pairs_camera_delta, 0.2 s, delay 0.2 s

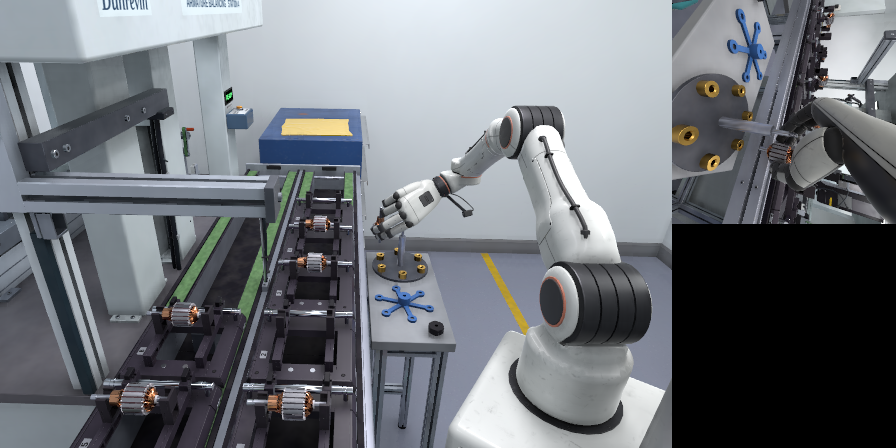R 141 11 1318, -69 37 62, -50 37 -78, 38, tips 22 38 176, 33 97 178, 8 97 177, -14 60 80, -31 60 72. Base. Camera 1494, 1 -90 -44

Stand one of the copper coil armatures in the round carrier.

position x=+3 y=+26 z=+20 rotation rx=+1.0 ry=+0.4 rz=+2.0 grip=-15 thumb thumb_x=+2 thumb_y=+31 thumb_z=-11 index index_x=-2 index_y=-17 index_z=-4 middle middle_x=+0 middle_y=-17 middle_z=-6 ring ring_x=+0 ring_y=+0 ring_z=+0 little little_x=+1 little_y=+0 little_z=+0 | base forward=+0 left=+0 turn_left=+0.0
